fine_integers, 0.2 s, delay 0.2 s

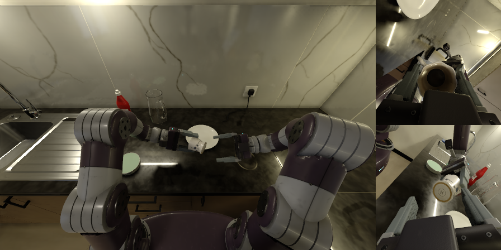R 344 -126 1005, 4 97 -23, 73 13 67, 85. L 393 -27 982, -7 -97 -21, 38 -22 90, 66. Base. Head 0 43. Camera 25 -1 1440, 73 0 -68, 0 -100 0
34365,-12616,100452,-8796,-19680,-15801,8500,39312,-2706,98227,17713,2976,-3441,6602,0,0,0,7,7509

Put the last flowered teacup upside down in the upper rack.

36832,-14855,99944,-11966,-14579,-15850,8500,40808,-1545,97999,15491,4668,-3507,5647,21,-14,1,14,7507
